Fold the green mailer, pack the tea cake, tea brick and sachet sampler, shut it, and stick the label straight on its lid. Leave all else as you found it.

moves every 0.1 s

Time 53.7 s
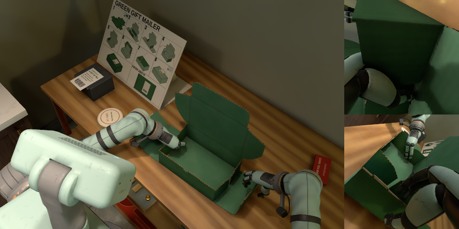C550 R559744375491599510430486570036t512515605i518564605m503563605e564717287 L503759430539580545421505562000t510470604i517461605m502460603e404743400

R499512501
hold
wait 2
Rt501505500i500495500m500495500
hold
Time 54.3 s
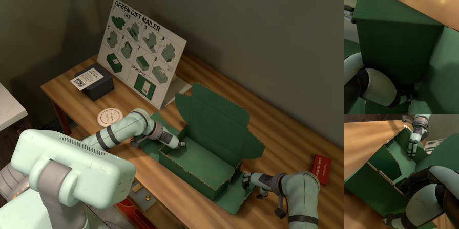C550 R559747375491599509430487570034t512516605i518563605m503563605e563718288 L503759430539580545421505562000t510470604i517461605m502460603e404743400

Rt501505500m500495500
Rt500505500i500496500m500495500
Rt500504500i500496500m500495500
Rt500504500i500496500m500495500
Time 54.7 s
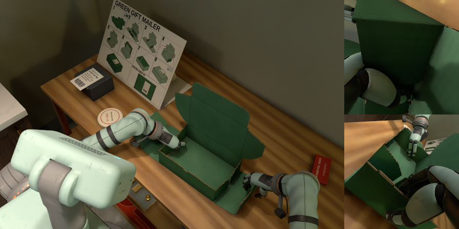C550 R559747375491599510430487570022t513522605i518557605m503556605e563718288 L503759430539580545421505562000t510470604i517461605m502460603e404743400

Rt500504500i500496500m500495500
Rt500504500i500496500m500495500
Rt500505500i500496500m500495500
Rt500505500i500495500m500495500
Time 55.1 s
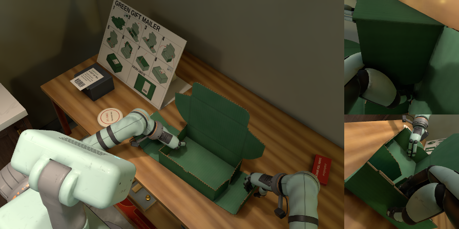C550 R559747375491599510430487570012t513526605i518552605m503550605e563718288 L503759430539580545421505562000t510470604i517461605m502460603e404743400

Rt500505500i500495500m500494500
Rt500505500i500495500m500494500
Rt500505500i500495500m500495500
Rt500502500i500495500m500499499
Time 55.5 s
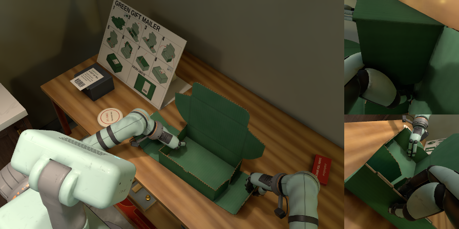C550 R559747375491599510430487570002t513531605i518547605m503544606e563718288 L503759430539580545421505562000t510470604i517461605m502460603e404743400

Rt500500499i500495500
Rt501513495i499494497m500494497
Rt502524489i499488493m501490495
Rt504531484i498484490m501488494
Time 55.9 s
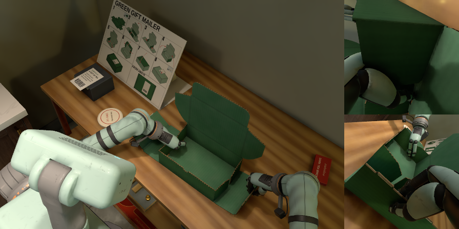C550 R559747375491599510430487570000t513533604i518543605m503544605e563718288 L503759430539580545421505562000t510470604i517461605m502460603e404743400

R496493503497500497500m501488494
R489482509491500492500
R483475514488500488500t504528485
R479475517488501487500
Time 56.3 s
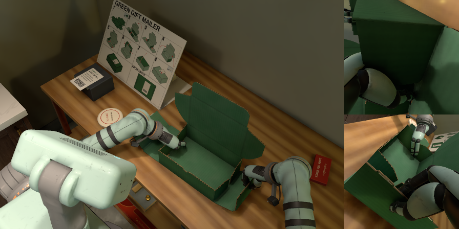C550 R555741378502600498429503570000t513534604i518543604m504544606e565711294 L503759430539580545421504562000t510470604i517461605m502460603e404743400

R477479519488501487500
R475483521488500487500
R476488520490500489500
R479493518492500492500m500487492
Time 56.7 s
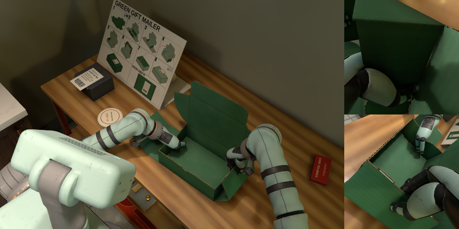C550 R545734386520596480432528568000t513534604i518543604m504544606e562699311 L503759430540580545421505562000t510470604i517461605m502460603e404743400

R481497516493500493500
R481498515494500493500
R492498506498500497500
R513499489506500506500
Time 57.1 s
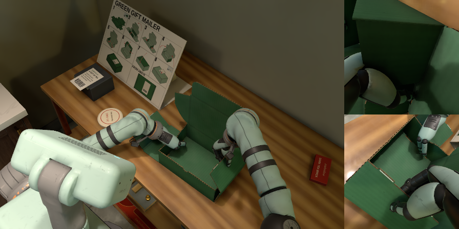C550 R539733392528592472435540565000t513534604i518544605m504544606e557694320 L503759430540580544421505562000t510470604i517460605m502460603e404743400

R528503477511500512500
R532508473512500513500
R525508479510500510500
R513505489505500505500
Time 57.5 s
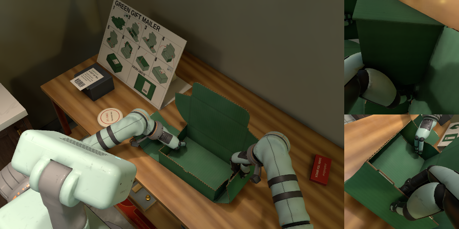C550 R550736382513598488430517570000t513534604i518543604m504544606e565703303 L503759430539580545421504562000t510470604i517461605m502460603e404743400

R504501497501500502500
hold
R500499500
hold
hold
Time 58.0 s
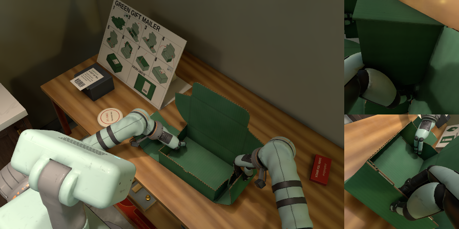C550 R551736381511599490430515570000t513534604i518543604m504544606e565704301 L503759430540580544421505562000t510470604i517460605m502460603e404743400

R501500499t502514494i499492496m500493496
R502500498501500501500t499500500i500499500m500499500
R503500498t500499500i500501500m500501500
R503497498501500502500t500499500i500502500m500502500
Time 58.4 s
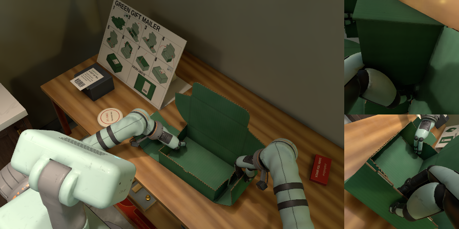C550 R552737381510599491430514570001t513532604i519545605m504546606e566705300 L503759430540580544421505562000t510470604i517460605m502460603e404743400

R505483496504501505500t500499500i500502500m500502500
R510472491509502509500t500498500i500503500m500502500e505501483
R525485478513506513500t500492500i500509500m500509499
R537505468515512516500t500486500i499514500m500511499
